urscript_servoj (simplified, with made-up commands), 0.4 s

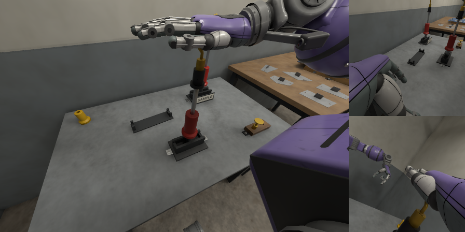R joints -14 88 71 130 144 -46 -40, 387 -162 311, 21 54 -82, 29 76 58, 30, tips 55 104 74, 27 143 97, 5 154 102, -18 145 97. L joints 101 81 -56 96 134 -81 -20, 428 299 200, -39 -42 -82, -70 71 -3, 44, tips 15 -6 124, 15 -87 125, 6 -44 74, -10 -40 66. Torso joints 303. Base. Camera 188 -38 426, 61 -33 -72, -48 -88 0
right: servoj([-0.2412, 1.5344, 1.2372, 2.2619, 2.5120, -0.8012, -0.7042])
right: rq_move(176)
right: set_thumb([0.055, 0.104, 0.074])
right: set_index([0.027, 0.143, 0.097])
right: set_middle([0.005, 0.154, 0.102])
right: set_ring([-0.018, 0.145, 0.097])
left: servoj([1.7547, 1.4206, -0.9755, 1.6703, 2.3365, -1.4138, -0.3499])
left: rq_move(138)
left: set_thumb([0.015, -0.006, 0.124])
left: set_index([0.015, -0.087, 0.125])
left: set_middle([0.006, -0.044, 0.074])
left: set_ring([-0.010, -0.040, 0.066])
set_torso([0.303])
set_base([0.000, 0.000, 0.0000])

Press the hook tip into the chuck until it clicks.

right: servoj([-0.2346, 1.5348, 1.2304, 2.2619, 2.5349, -0.7943, -0.7142])
right: rq_move(177)
right: set_index([0.027, 0.143, 0.096])
left: servoj([1.7564, 1.4196, -0.9746, 1.6691, 2.3362, -1.4157, -0.3485])
left: rq_move(137)
left: set_index([0.015, -0.088, 0.126])
left: set_ring([-0.010, -0.041, 0.065])
